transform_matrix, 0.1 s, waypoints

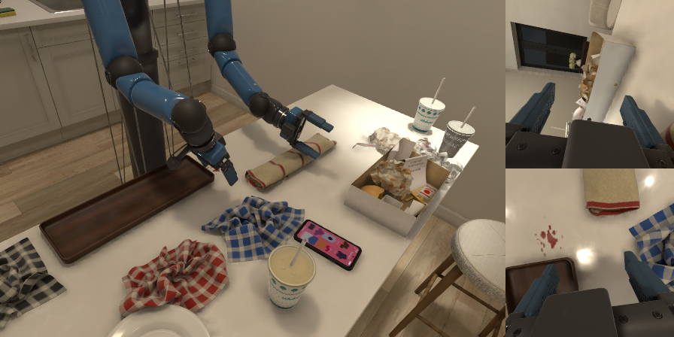R 549 -171 994, 0 42 -91, 100 -1 0, 94. L 688 103 1040, 98 12 -16, -16 -3 -99, 94. Base. Camera 1043 -650 1560, -48 61 -63, 73 67 9
right matrix: 0.007 1.000 0.003 0.549 0.906 -0.008 0.423 -0.171 0.423 0.000 -0.906 0.994; gripper: 0.094
left matrix: 0.127 -0.160 0.979 0.688 -0.992 -0.032 0.124 0.103 0.012 -0.987 -0.162 1.040; gripper: 0.094
base: 0.000 0.000 0.000

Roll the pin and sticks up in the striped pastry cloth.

right matrix: 0.007 1.000 0.005 0.554 0.906 -0.008 0.423 -0.167 0.423 0.001 -0.906 0.998
left matrix: 0.103 -0.259 0.960 0.681 -0.995 -0.041 0.095 0.113 0.015 -0.965 -0.262 1.048
base: 0.000 -0.001 0.000
